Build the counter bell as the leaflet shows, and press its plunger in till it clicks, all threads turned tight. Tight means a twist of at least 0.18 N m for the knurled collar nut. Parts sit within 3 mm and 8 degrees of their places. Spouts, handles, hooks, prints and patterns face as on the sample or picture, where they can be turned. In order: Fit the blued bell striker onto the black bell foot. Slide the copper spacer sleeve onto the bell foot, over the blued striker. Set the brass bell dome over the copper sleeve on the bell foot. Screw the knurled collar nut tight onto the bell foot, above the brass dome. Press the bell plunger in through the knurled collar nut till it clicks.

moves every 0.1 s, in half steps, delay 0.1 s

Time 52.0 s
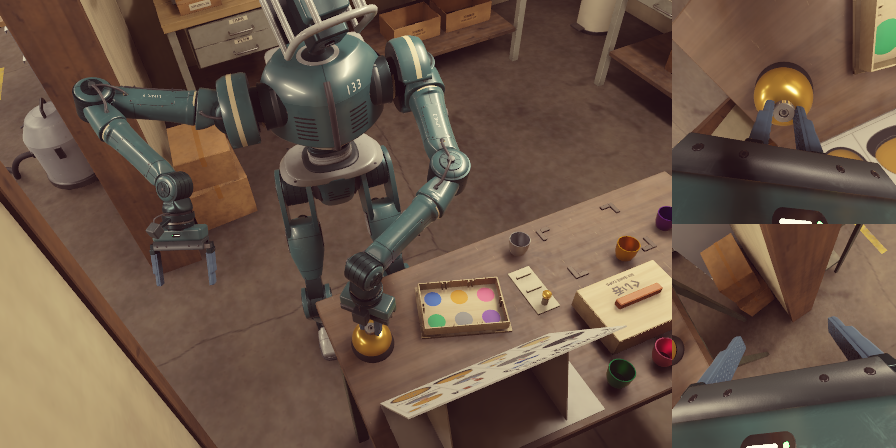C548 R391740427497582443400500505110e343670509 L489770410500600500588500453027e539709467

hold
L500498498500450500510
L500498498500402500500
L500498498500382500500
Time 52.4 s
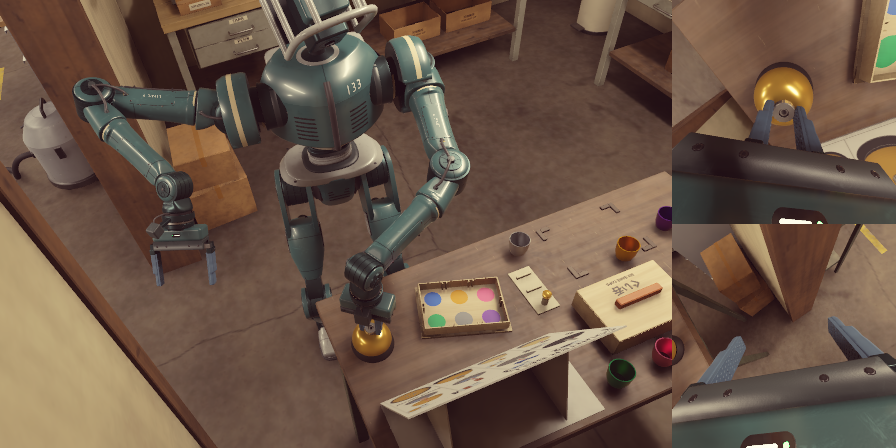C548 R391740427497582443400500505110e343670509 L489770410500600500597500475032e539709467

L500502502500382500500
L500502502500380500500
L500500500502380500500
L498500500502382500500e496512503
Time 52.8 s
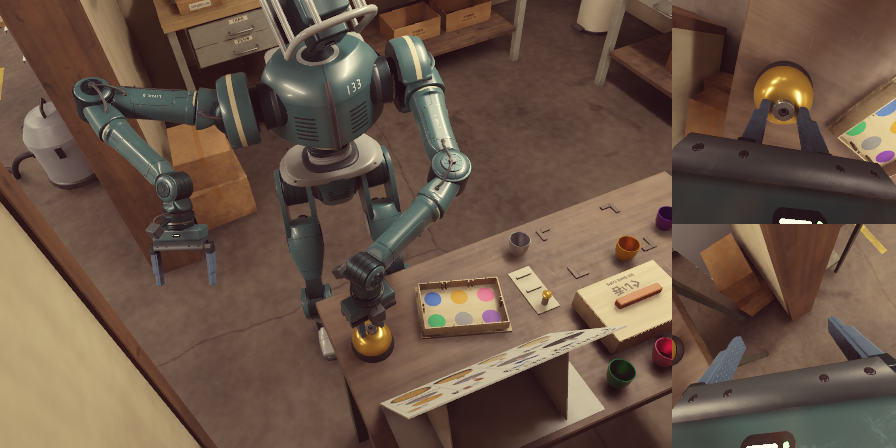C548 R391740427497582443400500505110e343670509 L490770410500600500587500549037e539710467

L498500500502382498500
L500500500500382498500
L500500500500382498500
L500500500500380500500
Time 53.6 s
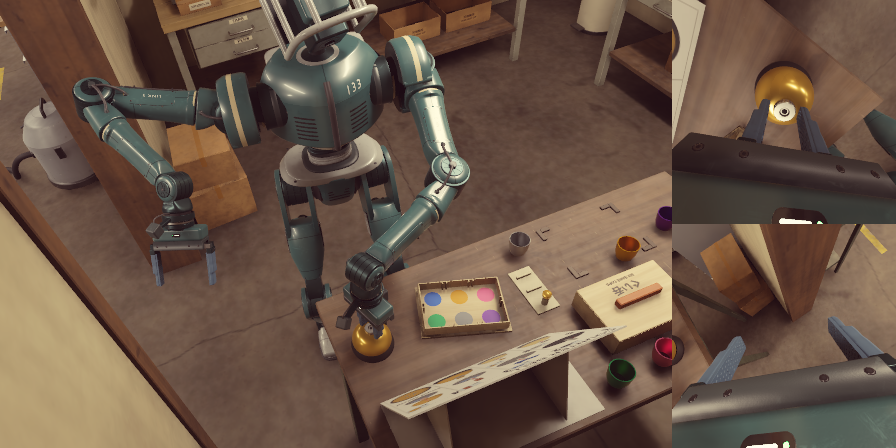C548 R391740427497582443400500505110e343670509 L489770410500600500436500577037e538714468

L500502500500382498500
L500500500502382500500
L500500500502382500500
L500500500500380498500
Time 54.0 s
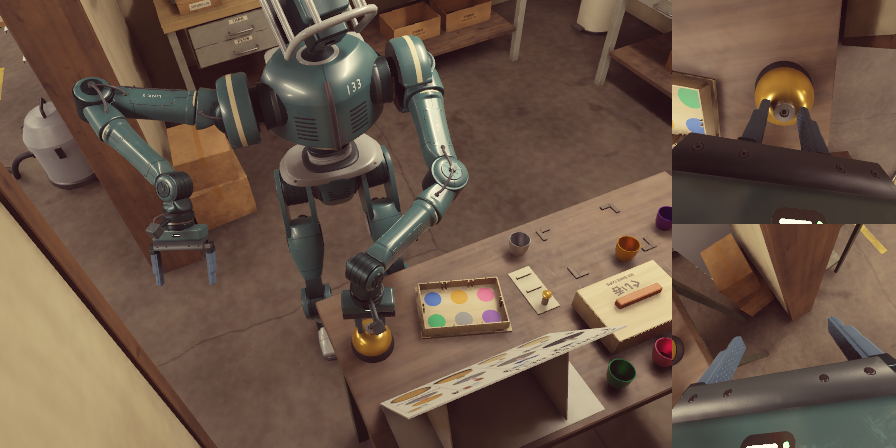C548 R391740427497582443400500505110e343670509 L489770410499600500401499490037e537716469

L500500500500380498500
L498500500500382500500
L500500502502382500500
L500500502502380498500
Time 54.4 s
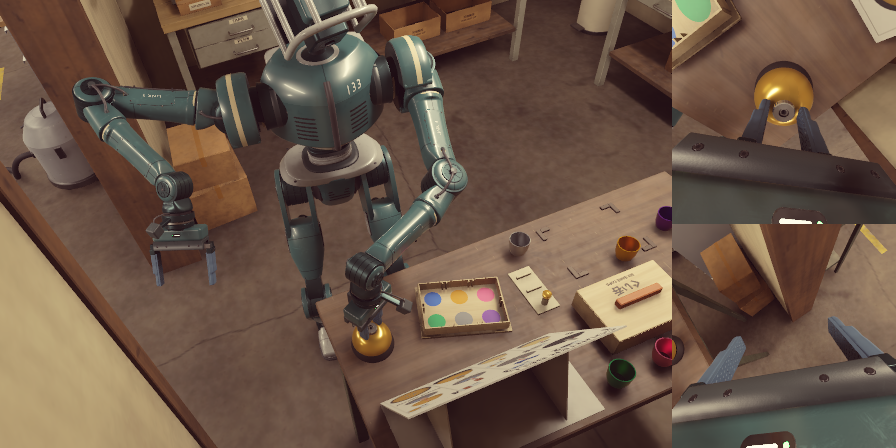C548 R391740427497582443400500505110e343670509 L489770410500600500445499417037e537718469

L500500500502380498500
L498500500500382500500e493518505
L500500500500390500480
L500500500500432498500
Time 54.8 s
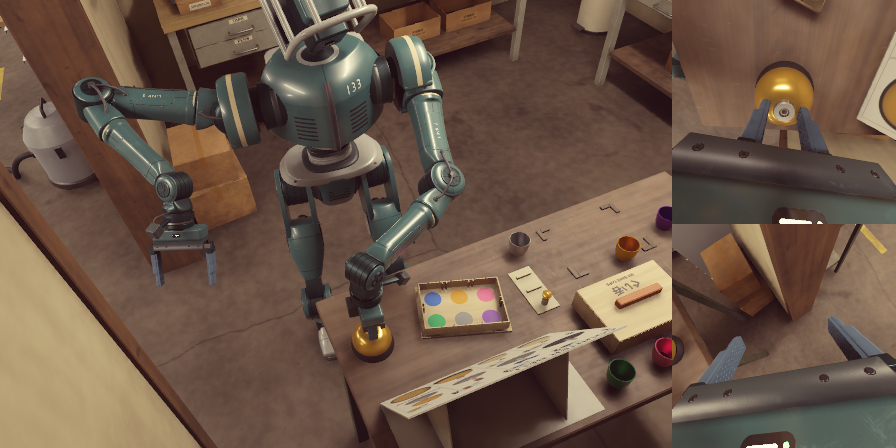C548 R391740427497582443400500505110e343670509 L489770410500600500528500404036e536721470

L500500500500486500500
L500502500500548500500
L500502500500594500500
L500502500500614500500
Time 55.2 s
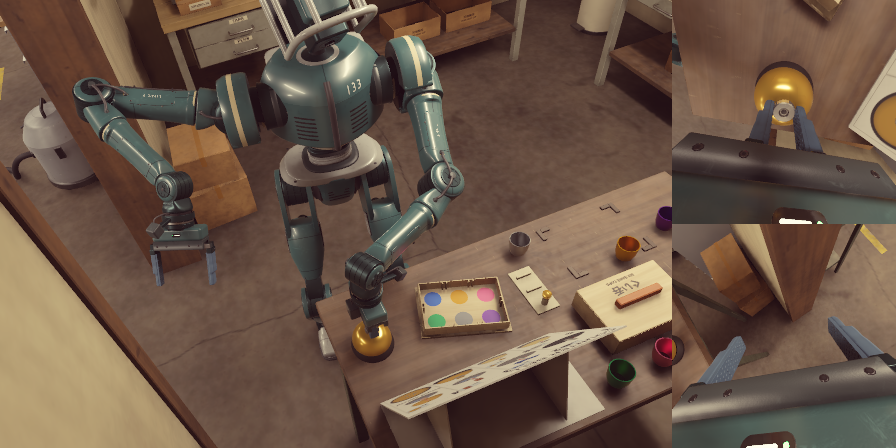C548 R391740427497582443400500505110e343670509 L489770410500600500523500403027e535722470

L500502500500618502500
L500502500500618502500
L500502500500618500500
L500502500498618500500
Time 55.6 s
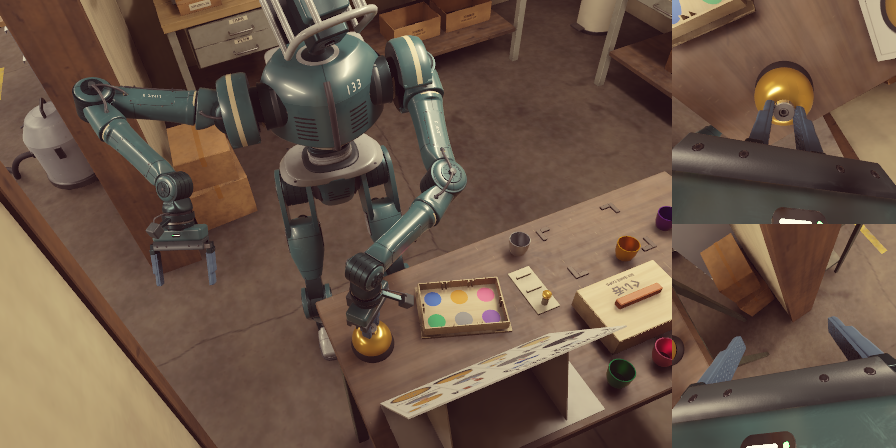C548 R391740427497582443400500505110e343670509 L489770410500600500450500413027e536719469

L500500500498618502500
L500500500500620502500e502496500
L500500500500620502500
L500500500500618502500
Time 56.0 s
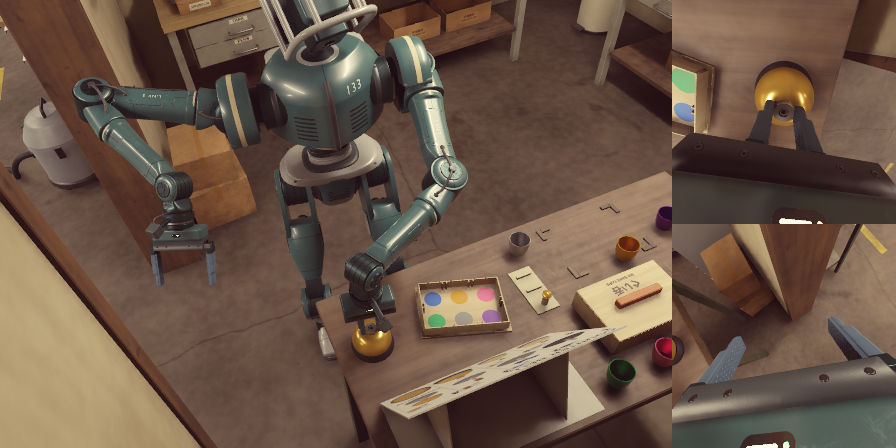C548 R391740427497582443400500505110e343670509 L489770410500600500400500494027e537716469

L500500500500618502500
L500500500498618502500
L500500500500618502500
L500500500500618502500
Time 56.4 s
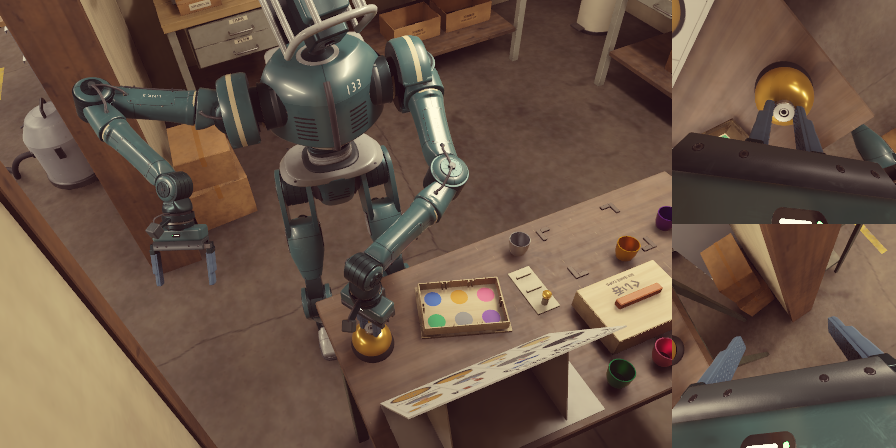C548 R391740427497582443400500505110e343670509 L489770410501600500431501572027e538714468

L500500500500618502500
L502500500500620502500
L502500500500618502500
L502500500500618502500
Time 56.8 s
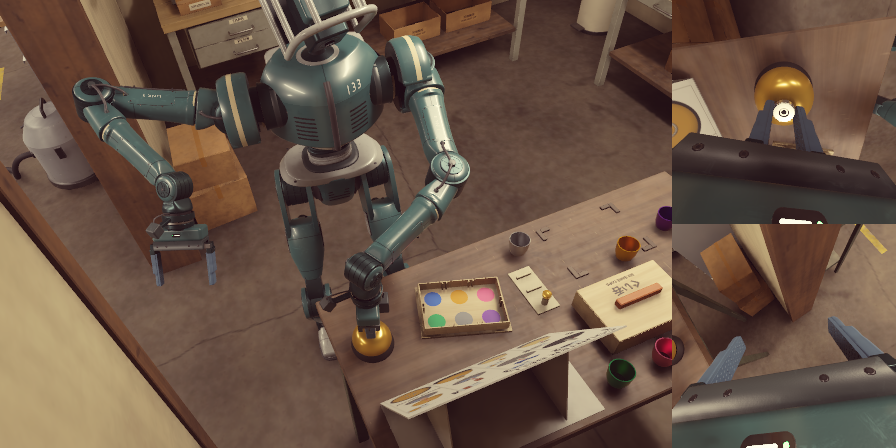C548 R391740427497582443400500505110e343670509 L489770410500600500511500599027e538712468

L502500500500618500500
L502500500498618500500
L500500500498618500500
L500500500498620500500
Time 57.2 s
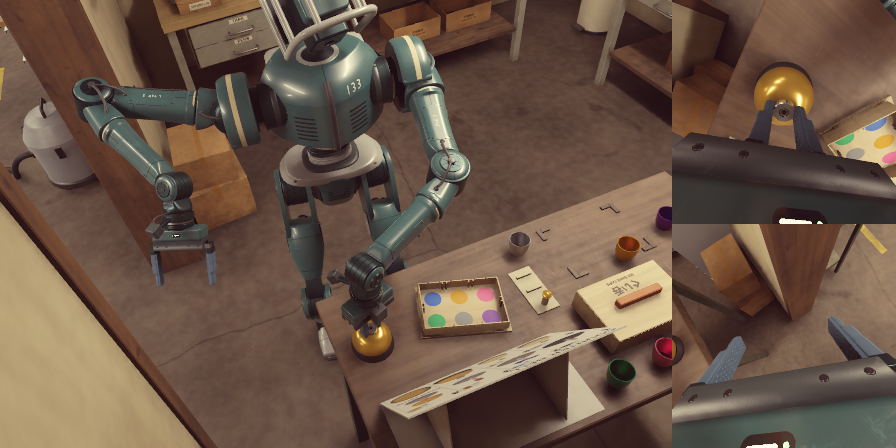C548 R391740427497582443400500505110e343670509 L489770410500600500583500556027e539711467

L500500500500620500500e500500502
L500500498500618502500
L500500498500610502500
L500500498498570502500
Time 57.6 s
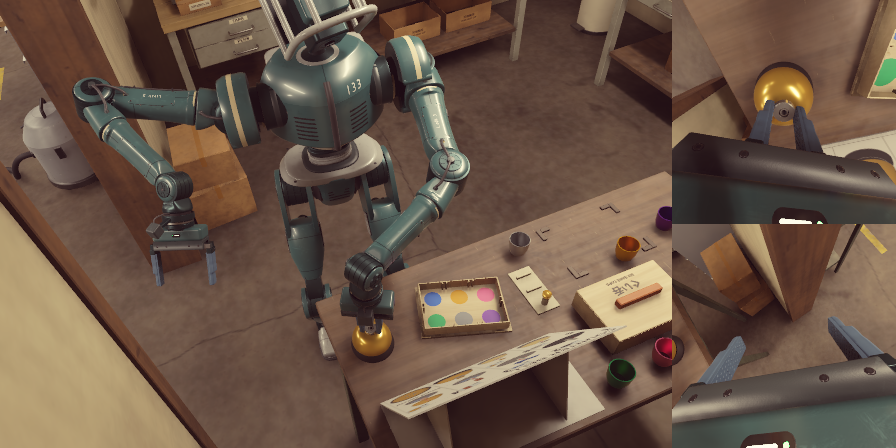C548 R391740427497582443400500505110e343670509 L489771410500600500596500473027e538710467

hold
L500500500500504500500
hold
hold
L500500500500452500510
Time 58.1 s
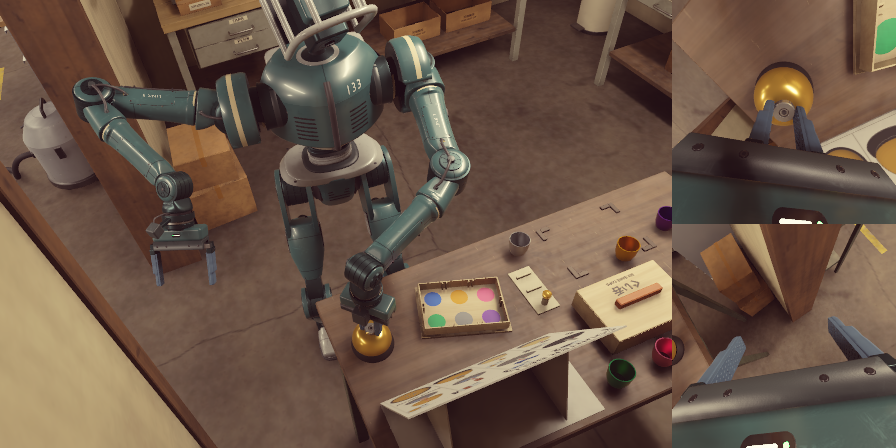C548 R391740427497582443400500505110e343670509 L489771410500600500588500453027e539709467

L500500498500404500500
L500500500500382500500
L500500502502382500500
L500500500502382500500
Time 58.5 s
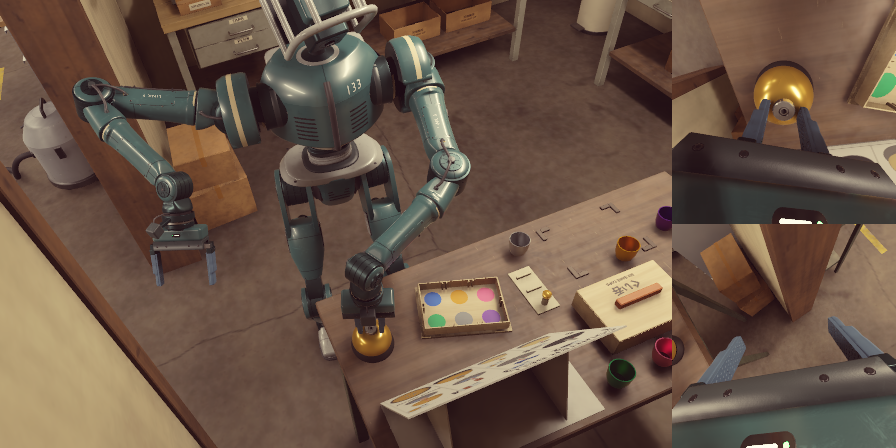C548 R391740427497582443400500505110e343670509 L489770410500600500600500507037e539710467

L498500500500382500500
L500500500500380498500
L502500500502380498500e496512503
L500500500502382500500
